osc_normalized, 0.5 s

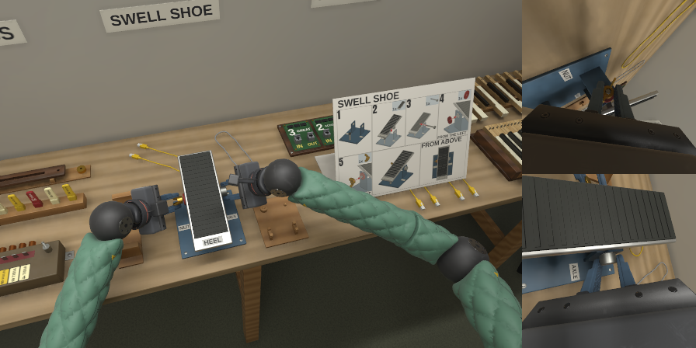R 932 107 70, 52 54 -67, 80 -2 60, 27. L 938 247 72, 51 -64 -58, 73 -3 68, 19. Base. Camera 317 224 881, 61 -21 -77, -31 -95 2

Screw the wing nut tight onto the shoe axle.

[0.000, 0.000, 0.000, 0.000, 0.000, 0.000, 1.00, 0.000, 0.016, -0.003, -0.009, -0.129, 0.003, 1.00, 0.000, 0.000, 0.000]
